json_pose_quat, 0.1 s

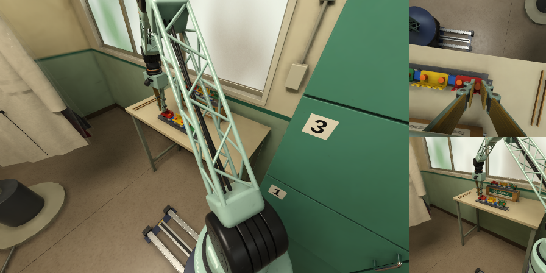R 822 -399 90, 0 0 -100, 100 0 0, 18. Base. Camera 31 144 665, 45 -58 -68, -79 -61 0
{"arm": {"position": [0.822, -0.399, 0.090], "rotation": [0.001, 0.708, 0.706, 0.000], "gripper": 0.018}, "base": [0.000, 0.000, 0.000]}

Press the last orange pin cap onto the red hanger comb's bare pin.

{"arm": {"position": [0.821, -0.399, 0.084], "gripper": 0.008}}
